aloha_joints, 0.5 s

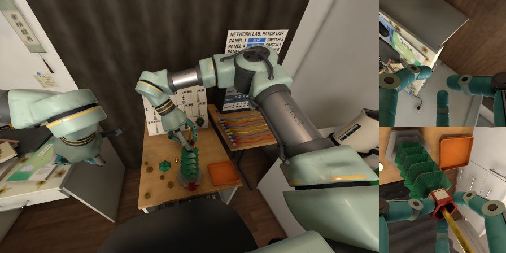R joints 110 10 -108 91 -108 132 -29, 423 -96 248, -28 -42 -86, -49 -71 50, 30, tips 0 -20 134, 22 12 148, -22 12 148. L joints 122 35 -107 134 -134 129 -77, 410 239 289, 32 45 -83, -46 -70 -55, 29, tips 0 14 133, 23 -13 147, -23 -13 147. Torso joints 331. Base. Camera 109 -19 614, 73 -18 -66, -24 -97 0
[2.132, 0.608, -1.875, 2.343, -2.331, 2.246, -1.340, 0.20, 0.000, 0.014, 0.133, 0.023, -0.013, 0.147, -0.023, -0.013, 0.147, 1.924, 0.178, -1.892, 1.586, -1.892, 2.302, -0.507, 0.21, 0.000, -0.020, 0.134, 0.022, 0.012, 0.148, -0.022, 0.012, 0.148, 0.331, 0.000, 0.000, 0.000]

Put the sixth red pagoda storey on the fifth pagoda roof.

[2.132, 0.608, -1.875, 2.342, -2.331, 2.245, -1.340, 0.20, 0.000, 0.014, 0.133, 0.023, -0.013, 0.147, -0.022, -0.013, 0.147, 1.894, 0.180, -1.892, 1.593, -1.903, 2.277, -0.480, 0.11, 0.000, -0.020, 0.134, 0.012, 0.009, 0.145, -0.012, 0.009, 0.145, 0.331, 0.000, 0.000, 0.000]
